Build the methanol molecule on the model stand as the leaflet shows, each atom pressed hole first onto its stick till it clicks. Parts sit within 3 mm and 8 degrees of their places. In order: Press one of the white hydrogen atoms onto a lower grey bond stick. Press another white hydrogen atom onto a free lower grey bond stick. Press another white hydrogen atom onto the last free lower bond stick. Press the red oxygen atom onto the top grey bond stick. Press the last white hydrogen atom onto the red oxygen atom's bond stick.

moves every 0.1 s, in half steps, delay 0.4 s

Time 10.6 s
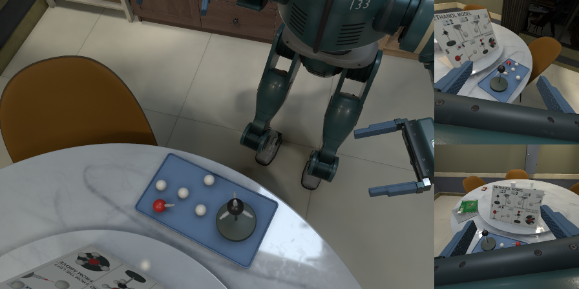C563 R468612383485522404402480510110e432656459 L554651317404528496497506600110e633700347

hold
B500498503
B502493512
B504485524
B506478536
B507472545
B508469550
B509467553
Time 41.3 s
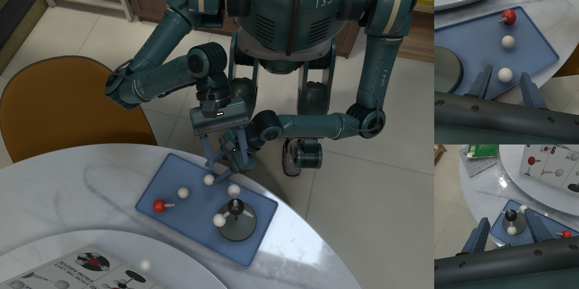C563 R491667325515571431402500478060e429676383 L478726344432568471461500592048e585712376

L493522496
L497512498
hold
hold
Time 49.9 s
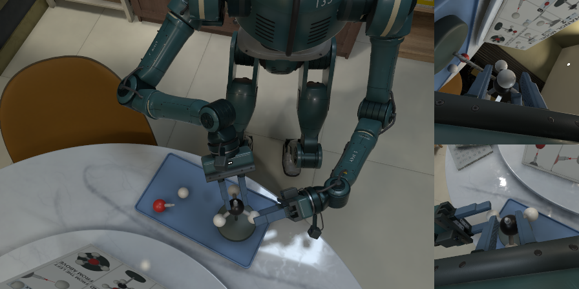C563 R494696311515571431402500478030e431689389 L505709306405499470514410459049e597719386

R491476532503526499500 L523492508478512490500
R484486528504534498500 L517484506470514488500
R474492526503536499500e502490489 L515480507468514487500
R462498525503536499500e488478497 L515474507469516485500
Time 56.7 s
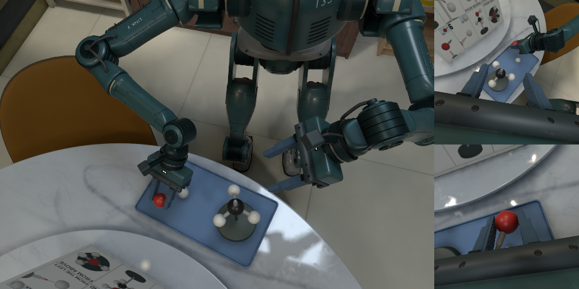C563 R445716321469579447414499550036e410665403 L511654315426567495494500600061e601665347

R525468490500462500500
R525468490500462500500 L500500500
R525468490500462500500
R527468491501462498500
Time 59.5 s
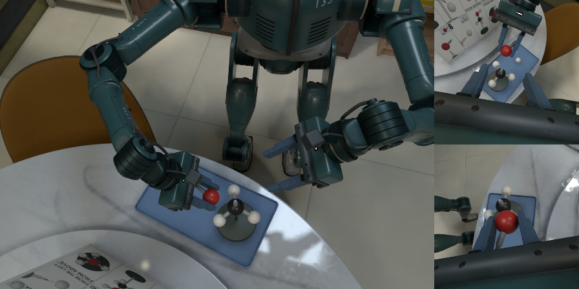C563 R484683312561579493489500401036e422656383 L511654315426567495494500600061e601665347

hold
hold
R521508501500498500500
R541514503500496500500
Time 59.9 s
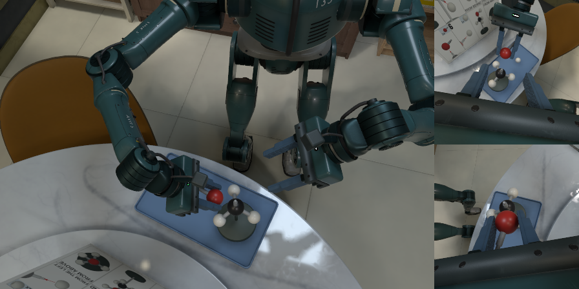C563 R485683312562579499499500400036e425656381 L511654315426567495494500600061e601665347

R548516503
R542514501
R529512502
R515512503
R506512502
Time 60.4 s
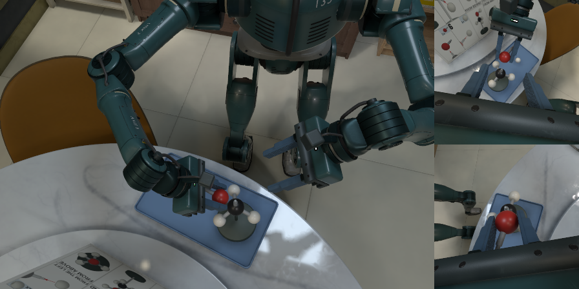C563 R490685313562579500501500400036e427657379 L511654315426567495494500600061e601665347

R503514499
R500514500
R499514502
hold
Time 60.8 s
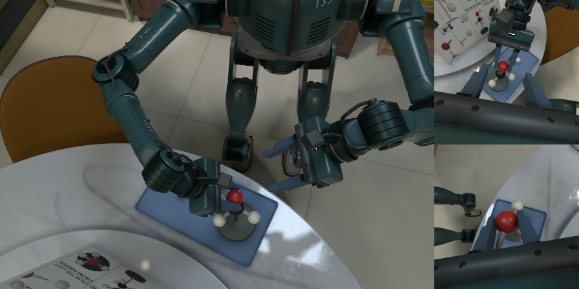C563 R496688313562579500501500400036e428658378 L511654315426567495494500600061e601665347

R499506502502498501500
hold
hold
R500510500
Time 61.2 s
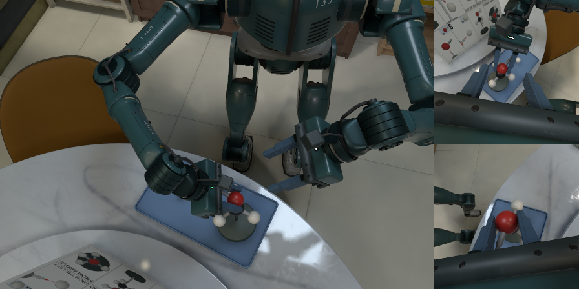C563 R496690313562578500501499400036e428659379 L511654315426567495494500600061e601665347

R500514500
R500518500
R502522501
hold
hold
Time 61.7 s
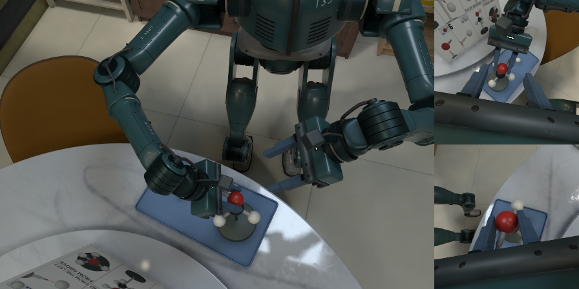C563 R496690313562578500501499400036e429659378 L511654315426567495494500600061e601665347

R499514502
R499508502
R499500502
R499494502
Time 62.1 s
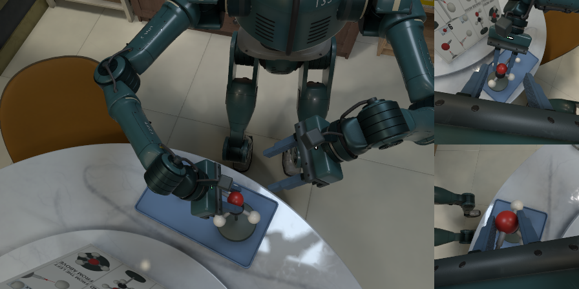C563 R496690313562578500501499400036e428660378 L511654315426567495494500600061e601665347

hold
hold
R500492500502500501520
hold
R499494502
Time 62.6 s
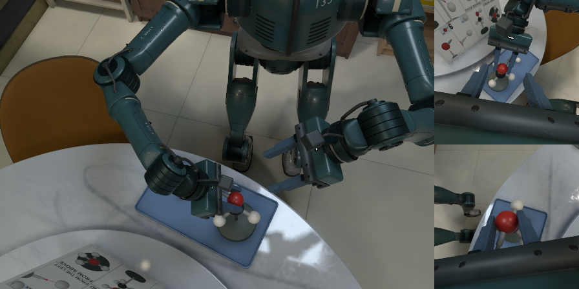C563 R496690313562579500501499400036e428659378 L511654314426567495494500600061e601665347

hold
hold
hold
R498498499 L498504499
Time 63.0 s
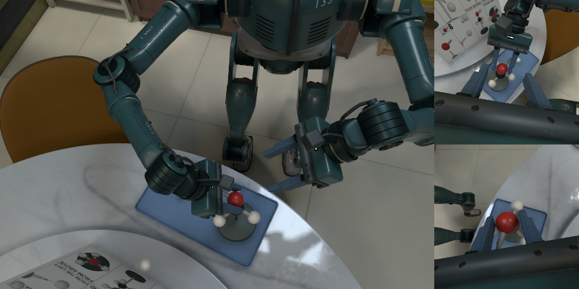C563 R496689313561579500501500400051e429659378 L511654315426567495494500600061e601665347

R488484500 L491520499
R474472500498502499492 L481540500
R460482507499514497500 L472564499
R451502516499526497500 L466580497
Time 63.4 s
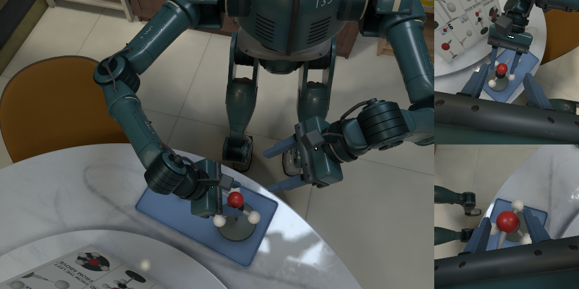C563 R496689313561579501501500400056e429659378 L511654314426567495494500600061e601665347

R447520523499534497500 L463586498
R447526530498536496500 L465582499e484546514
R448534533498536496500 L472566499e483536511
R449540534498536496500 L478544500e486524507
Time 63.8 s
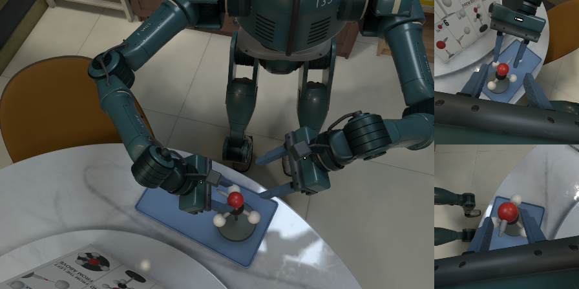C563 R488686314562578494492499400048e423658384 L506667314426567496494500600061e600672349

R452548538499536497500 L488522500
R455552540499536497500
R458556539499536497500
R458560539498536496500 L500500500
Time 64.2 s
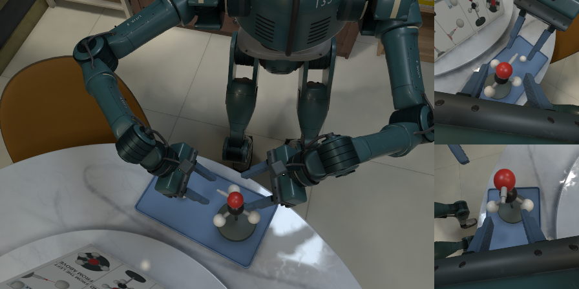C563 R477693321560576476465498406048e411661400 L499681314426567496494500600061e597679351

R458564535498536496500
R460566532499536497500
R463566524499536497500
R465560518499536497500
